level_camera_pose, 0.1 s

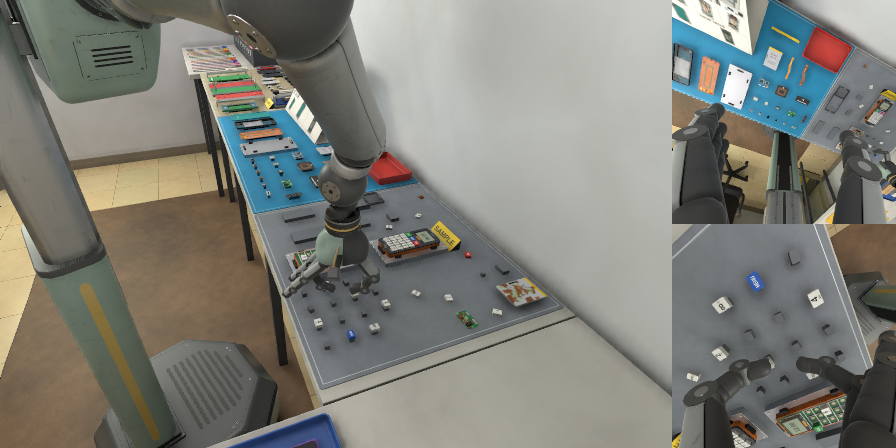R 13 520 543, 1 100 1, -100 1 9, 25, tips 0 -23 129, 23 101 131, 0 20 131, -23 98 133. L -58 128 1158, 0 100 0, 65 0 -76, 126, tips 0 76 145, 23 -74 147, 0 -74 147, -23 -74 147. Base. Camera 557, 0 56 83, 100 0 0
R503630386501600501400501509025t500500500i500500500m500500500r500500500 L485532539500600500565500424126t500500500i500500500m500500500r500500500 B500500500

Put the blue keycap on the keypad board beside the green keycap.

R505630378501600500415501552026i500502498r500504496
